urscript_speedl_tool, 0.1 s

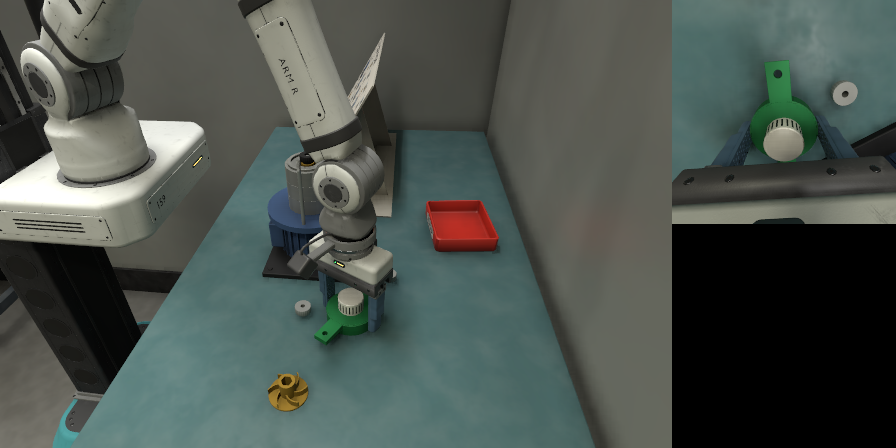R 7 476 455, 0 100 0, -79 0 61, 73. Base. Camera 491, -2 57 82, 100 3 0

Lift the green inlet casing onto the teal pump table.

speedl(in_tool([-0.002, 0.005, 0.003, 0.00, 0.00, 0.00]), a=5)
rq_move(58)
set_base([0.000, 0.000, 0.00])
